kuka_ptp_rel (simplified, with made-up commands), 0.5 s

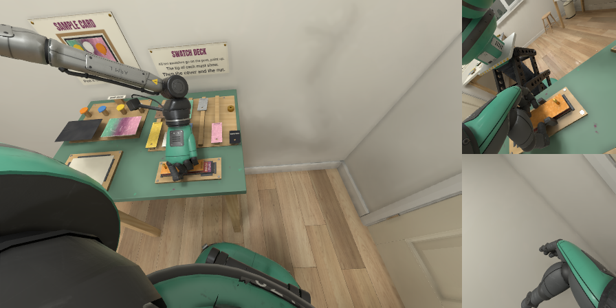R joints 52 40 -12 141 26 -73 118, 502 -129 1255, 63 78 -4, 78 -62 11, 96, tips 15 -12 123, 21 106 124, 4 106 125, -13 107 122, -28 104 102. L joints -39 121 21 117 -49 74 53, 308 280 823, -1 3 -100, 91 42 1, 19, tips 17 -23 107, 17 -69 108, 6 -45 64, -10 -42 57, -21 -41 52. Torso joints 209. Base. Head 23 47. Camera 144 31 1245, 50 26 -82, 38 -92 -6

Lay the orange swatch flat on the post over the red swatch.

L: PTP_REL {A1 -1.45, A2 0.56, A3 0.15, A4 -0.53, A5 -0.14, A6 -1.07, A7 -0.43}
L: GRIP(19.0)
L: SET_thumb({thumb_x 0.0, thumb_y 4.9, thumb_z 1.6})
L: SET_index({index_x -0.9, index_y -5.7, index_z 1.3})
